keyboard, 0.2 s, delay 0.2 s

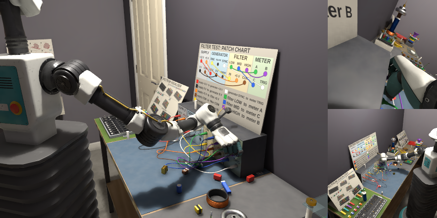R 287 539 941, 29 96 -6, 39 -18 -90, 7, tips 13 31 106, 18 60 109, 6 45 63, -10 43 56, -22 42 51. Base. Camera 637, -1 32 95, 100 3 0

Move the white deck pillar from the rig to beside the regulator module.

> a8 r15 w4 q2 z10 thumb 0 1 -1 index 1 -3 0 middle 0 0 4 ring 0 0 -2 little 0 0 3
